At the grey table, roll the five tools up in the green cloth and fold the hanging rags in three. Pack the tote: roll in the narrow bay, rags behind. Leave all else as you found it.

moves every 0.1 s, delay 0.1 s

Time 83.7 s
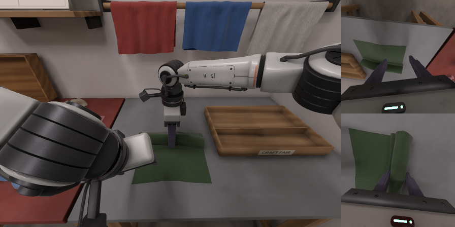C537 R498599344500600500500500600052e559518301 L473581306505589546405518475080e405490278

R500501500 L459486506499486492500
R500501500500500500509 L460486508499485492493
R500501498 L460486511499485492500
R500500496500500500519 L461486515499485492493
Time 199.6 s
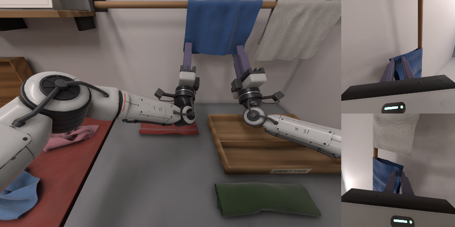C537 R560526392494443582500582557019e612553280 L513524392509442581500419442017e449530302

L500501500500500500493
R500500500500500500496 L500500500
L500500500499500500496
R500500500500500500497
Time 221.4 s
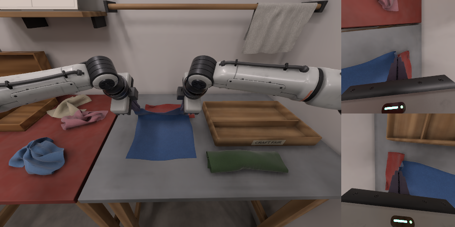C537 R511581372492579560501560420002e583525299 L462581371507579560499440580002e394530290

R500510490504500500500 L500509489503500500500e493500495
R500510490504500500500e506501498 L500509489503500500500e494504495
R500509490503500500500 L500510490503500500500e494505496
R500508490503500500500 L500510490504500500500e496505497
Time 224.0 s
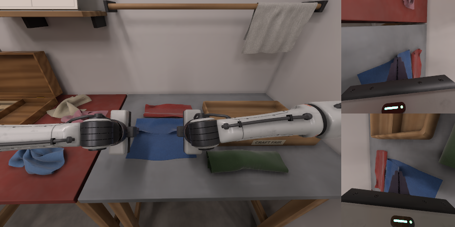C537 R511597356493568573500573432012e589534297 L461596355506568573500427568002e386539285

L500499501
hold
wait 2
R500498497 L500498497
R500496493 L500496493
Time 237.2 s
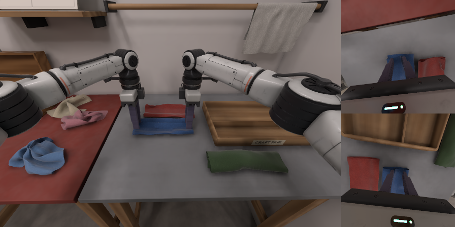C537 R516596362500600494500494400032e558532304 L461596362500600494499506600031e422532302

hold
L500500500
R499501500500500500503 L500500501501500500503
R499502501502500500500 L501501501502501500500
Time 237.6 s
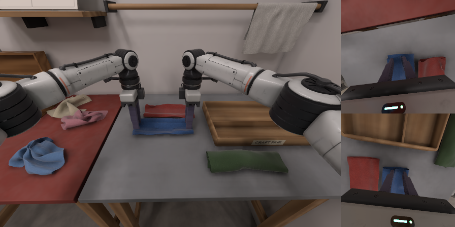C537 R516596362500600494500494400032e558532304 L462596362500600494499506600031e422532302

R498502502504500500509 L502502502504501500509
R498503505506500500500 L503504504506500500500
R498503507507500500505 L502504506507500500505
R498501508507500500500 L501502508507500500500
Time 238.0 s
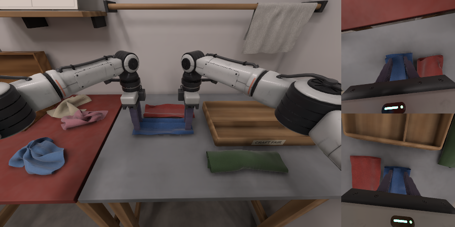C537 R515597364500600503501503400046e561532304 L463597364500600503500497600045e418533301

R499499509505500501503 L501499509505500500503
R500499509504500501500 L501499510504500500500
R500500509503500500503 L500499510503500500503
R500499509503500500500 L500499509503500500500
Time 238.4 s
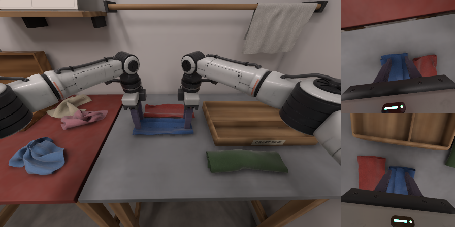C537 R515597368500600509500509400052e562532304 L463597368500600509500491600051e418533301

R500499510503500500503 L500499509503500500503
R500499510503500500500 L500499509503500500500
R499499509503499500500 L500499509503500500500
R500499509503500500500 L500499510503500500500
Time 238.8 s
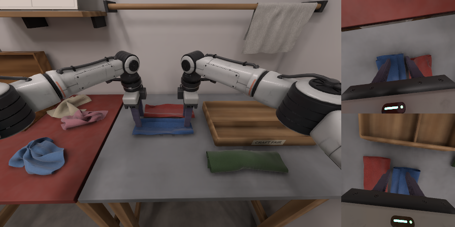C537 R515596372500599513501513401055e561532304 L463596372500599513500487599054e419533301

R500499510503500500503 L500499510504500500503
R500499510504500500500 L500499509504500500500
R500499509504500500500 L500498509503500500500
R500498509503500500500 L500498510503500500500
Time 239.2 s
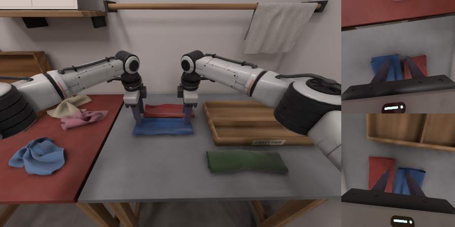C537 R515596377500598519501519402058e560532304 L463596376500598519500481598057e420533302

R500498509503500500500 L500498510504500500500
R499498509504500500500 L500498509504500500500
R500497509504500500500 L500497508503500500500
R500495508503500500500 L500495507503500500500
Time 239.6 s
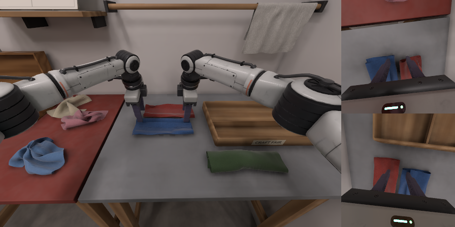C537 R515595380500597523501523403058e559532304 L463595380500597523500477597057e420533302

R500493506503500500500 L500493506503500500500
R500492504 L500492504503500500500e499493500
R501493503501500500500 L500493503
R500494501501500500500 L499494502
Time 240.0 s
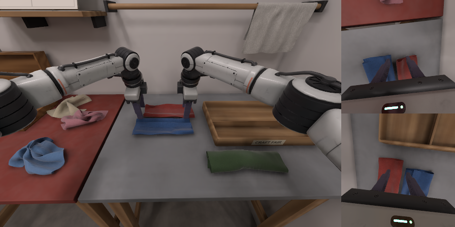C537 R515592383500596527501527404058e559531304 L463592382500596528500472596057e420531302

R500496500 L500496501
hold
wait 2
R500500500
R500499500501500500500 L500500500501500500500
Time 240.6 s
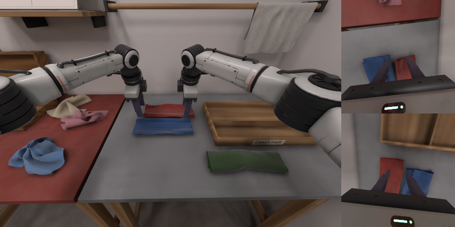C537 R515591383500596527501527404058e559530304 L463590383500596528500472596057e421530302

R500495500504500500500e511494499 L501496499504500500500
R502490500507500500496e519490498 L503491499507500500496
R503484499511500500500e527488496 L505485498510500500500
R503482498514500500493 L506482498513500500493
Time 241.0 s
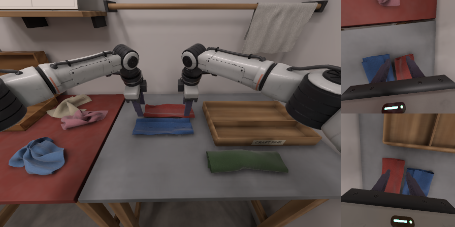C537 R516587383500593537501537407058e567526302 L464587382500593537500463593053e415528300

R503480498515500500500 L506481498514500500500
R503480498515500500500 L507482498514500500500
R504481498514500501500 L507483499514500500500
R504482498514500501495 L507483499514500500496
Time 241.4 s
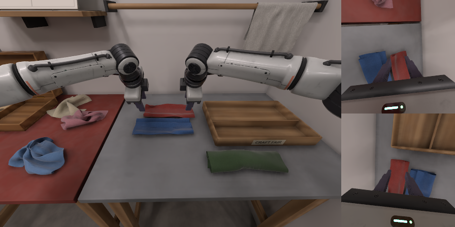C537 R517579382500583556501556417051e576523300 L467579381500584554500446584050e409526298

R505482499515499501500 L507483498514499500500
R505483499515499501500 L507483498514499500500e496492497
R506483499515499501500 L508484499513499501500
R505483499515498501496 L508484499513499501496
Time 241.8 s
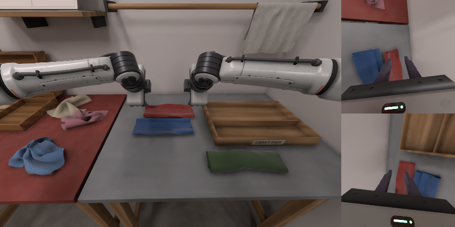C537 R519571381498568573500573432046e586521297 L470572381499570571499429570046e405524296

R505484499514498501500e517499492 L508484499514499501500
R505484499514498502500e516500492 L508484499514499502500
R505484499515498502500 L508485499514498502500
R506484500515498501500 L509485499514498501500
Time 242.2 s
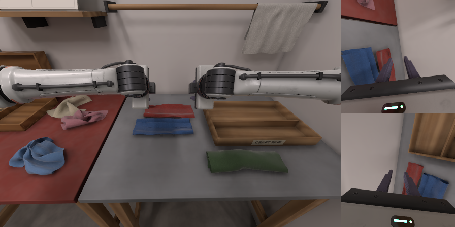C537 R521564381494550586500587450042e593521293 L473565380496554584500416554042e406522296

R506484500514497501500 L508485500514498501500
R506483501515497501500 L508485500514498501497
R506484503515498502500 L509486500514498501500
R505484505515497503500 L508486501514498502500
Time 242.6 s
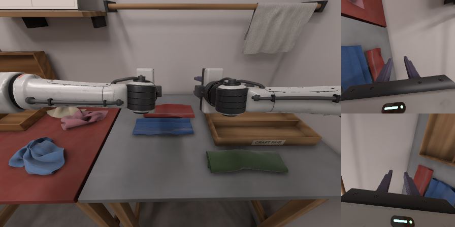C537 R524556381489526596499596473042e601526290 L477557380492532594500405532042e411524298

R505483508515497503500 L508486503513498502500
R505483509514497504500 L508486504513498503500
R505484512514497504500e506512497 L508486505514498504500
R506484514515497504500 L508486506514497504500
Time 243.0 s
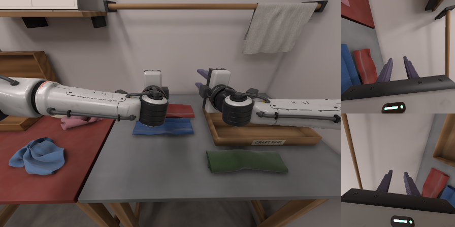C537 R526549384484507599495600492042e604531288 L480552381489514598503401515039e416525300

R507484515515497504500 L508486507513497504500
R508484517514497504500 L509487507513498504500e520502504
R510484519514498504500 L511487508514498504500e523503504
R513486521515499503500 L512486509514498503500e524506504
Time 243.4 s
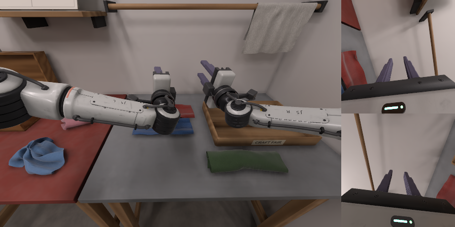C537 R530542392481485597489599513042e605537288 L484546384485493599509401494039e424526302

R514488523513499502500 L515487511513499503500e523507503
R515489525512499502500 L517488512513500503500e526510503
R517490525511500502500 L520488514514500503500e528510501
R516492525509500502500 L521490516513500503500
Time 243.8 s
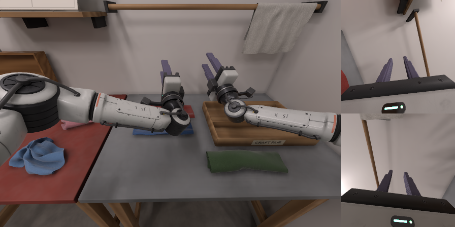C537 R537537404481464591485593534042e601545290 L493540390484469594514405471039e439531303

R515493523507500502500 L520491515511500502500
R513494519506500502500 L517493513508500502500
R510497515504500501500 L514495511506500502500
R508497512503500501500 L510496508505500501500
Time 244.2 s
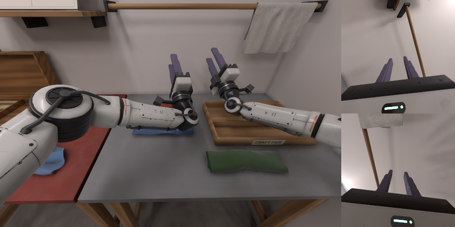C537 R543534412481455587483589542042e596547293 L500536396484456588517411458039e451536302

R504498506 L505498504
hold
hold
B501500499
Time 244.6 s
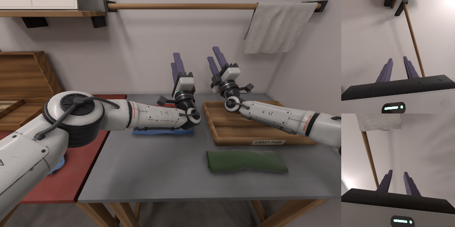C537 R544534414481453587482588544042e595548294 L502536397485454587517412456039e453538302

B501500491
B500500476
R502499500 L502499499 B499500460
R503499499 L503499499 B500500447
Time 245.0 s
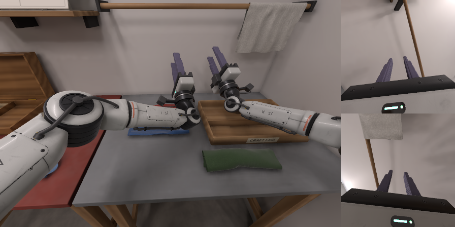C537 R544534414482454587482588543042e594548295 L501536397485454587517412456039e451538301

L502500500 B500500438
R501500500 B500500433
L501500499 B500500434
B500500439
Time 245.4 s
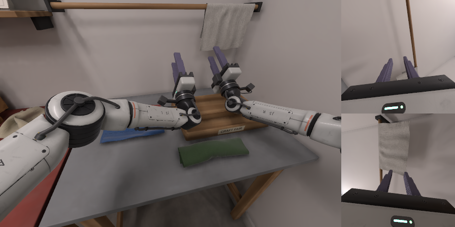C537 R544533414482454587482588543042e595547293 L502535397485454587517412456039e453538302

B500500449
R499500500 L499500500 B500500463
B500500480
R498500501 L498500501 B504500494
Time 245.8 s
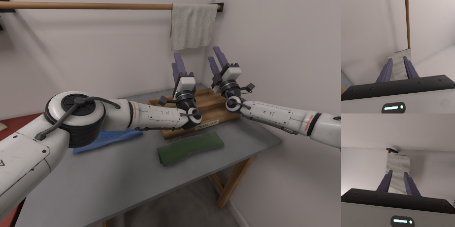C537 R544534414481454587482588543042e595547294 L502536397484454587517412456039e453538302

R497500501 L497500501 B515500500
B531500501
L500502502 B543500500
B548500500
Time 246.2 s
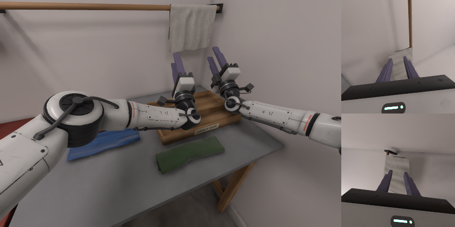C536 R544533414482454587482588543042e595548291 L502535397485454587517412456039e453538300

B544500500
B532500500
B515500500
hold
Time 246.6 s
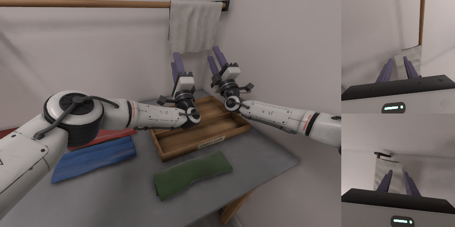C537 R544534414482454587482588543042e595547293 L501536397485454587517412456039e453538301

hold
hold
hold
hold
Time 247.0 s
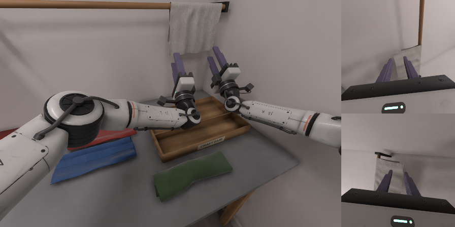C537 R544534414482454587482588543042e595548294 L502536397485454587517412456039e453538302

R500500502 L500500502
R501500504501501501500 L499500504501501501500
R501500506 L499500506
R501500508501501501500 L498500507501501502500
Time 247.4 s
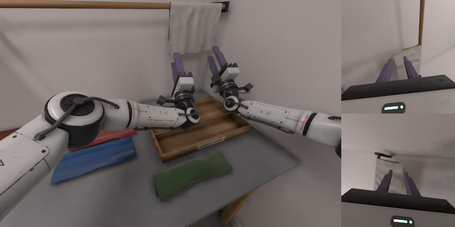C537 R544534415483453586482588544042e594548294 L501536398486453587518412455039e453538302

R501500509501501501500 L499499507501501502500
R500500509501501501500 L498500508501501502500
R501500509502501501500 L499500508502501501500
R501500509502501501500 L499499508502501501500
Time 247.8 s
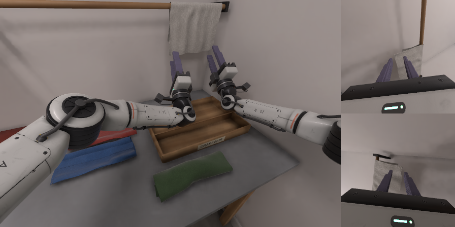C537 R544533419484451586481587546042e589549296 L501535402488451586519414454039e453539302

R500500508502501501500 L499498508502501501500
R499497508502500501500 L498497507502500501500
R499496508502500501500 L498496506502500501500e501506499
R499495507 L498495506e499505500
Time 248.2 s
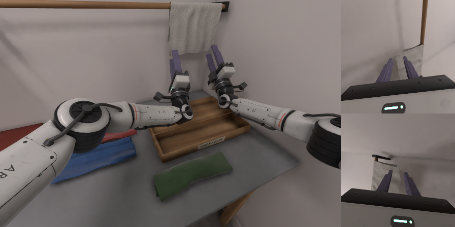C537 R544533423486448584480585549042e583550299 L500534405489448585520415451039e455541302

R499494506501500501500 L498495506501500500500
R500493505 L500494505
R499493504 L500493504
R499492504 L499492503
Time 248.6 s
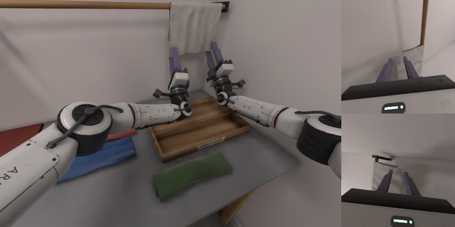C537 R544530425486446583479584550042e578550300 L499532408490447584520416449039e456543301

R499493504 L499493503
R499495503 L499494503
R499496502 L500496503
R499496502 L500497502
